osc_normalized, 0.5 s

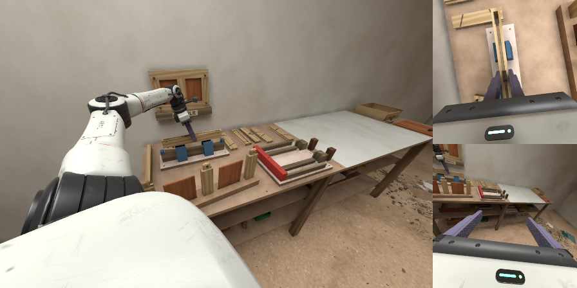R 374 -335 419, 65 66 -38, 75 -64 18, 128. L 389 722 138, 28 -6 -96, -23 -97 0, 22. Base. Head 57 33. Camera 119 75 543, 46 70 -55, 84 -55 0

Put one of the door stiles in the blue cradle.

[0.000, 0.000, 0.000, 0.000, 0.000, 0.000, -1.00, -0.001, -0.001, -0.133, 0.000, 0.000, 0.000, 1.00, 0.000, 0.000, 0.000, 0.000, 0.000]
